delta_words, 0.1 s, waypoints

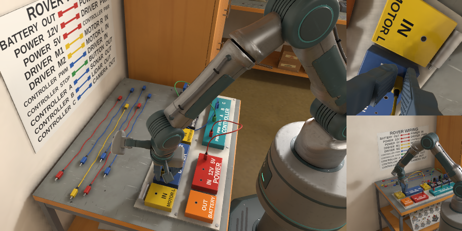R -3 675 503, -3 98 19, -100 -4 5, 11. Base. Camera 726, 4 65 76, 100 -5 0

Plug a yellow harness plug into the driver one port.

R down 6 near 1 tipnear 1 close 11 B501500500
